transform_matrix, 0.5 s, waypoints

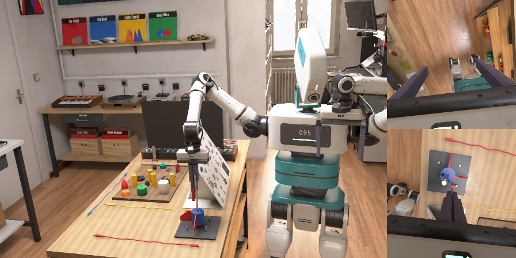R 386 -417 163, 7 0 -100, 18 -98 1, 3. L 345 143 352, 0 0 -100, 0 -100 0, 128. Base. Camera 1690 181 890, -87 -39 -31, -39 92 -7
right matrix: 0.982 0.177 0.067 0.386 0.177 -0.984 0.003 -0.417 0.067 0.009 -0.998 0.163; gripper: 0.003
left matrix: 1.000 0.001 0.000 0.345 0.001 -1.000 -0.001 0.143 0.000 0.001 -1.000 0.352; gripper: 0.128
base: 0.000 0.000 0.000

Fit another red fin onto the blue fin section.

right matrix: 0.980 0.186 0.070 0.385 0.185 -0.983 0.012 -0.400 0.071 0.001 -0.997 0.142; gripper: 0.000
left matrix: 1.000 0.001 0.000 0.345 0.001 -1.000 -0.002 0.142 0.000 0.002 -1.000 0.352
